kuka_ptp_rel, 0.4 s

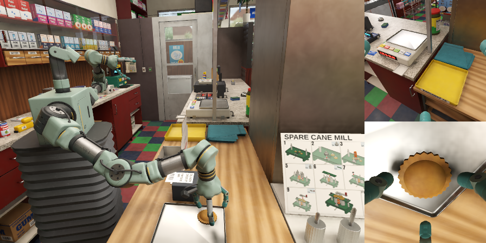R joints 57 35 -20 56 86 -125 -34, 614 -445 32, 13 5 -99, 27 96 8, 91, tips 0 -53 147, 46 27 147, -46 27 147. L joints 117 86 -37 140 -146 138 -61, 308 432 509, 93 23 -30, 34 -84 42, 142, tips 0 82 147, 71 -41 147, -71 -41 147. Torso joints 403. Base. Camera 432 -1077 582, 13 94 -30, 99 -15 -4

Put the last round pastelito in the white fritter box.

R: PTP_REL {A1 0.22, A2 -0.75, A3 -0.35, A4 -2.33, A5 -2.05, A6 2.70, A7 -2.38}
R: GRIP(90.9)
L: PTP_REL {A1 -0.07, A2 -0.25, A3 -0.16, A4 0.00, A5 -0.29, A6 0.11, A7 0.05}
